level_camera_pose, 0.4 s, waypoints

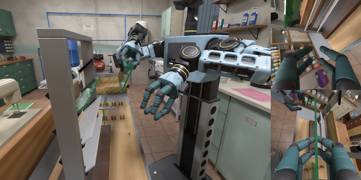R -39 94 600, -26 68 -69, -89 -45 -11, 0, tips 19 -7 130, 19 7 131, -19 7 131, -19 -7 130. L 45 180 371, -61 61 -50, 34 78 52, 17, tips 19 17 131, 19 -16 131, -19 -16 131, -19 16 131. Base. Camera 431, 0 31 95, 100 0 0
R490524400474568431411455489000t500500500i500500500m500500500r500500500 L511545343439561450534578552017t500500500i500500500m500500500r500500500 B500500500

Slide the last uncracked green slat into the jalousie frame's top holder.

R491498373453551428431428493000t500531476i500455456m500456458r500542459 Lt500499500i500500501
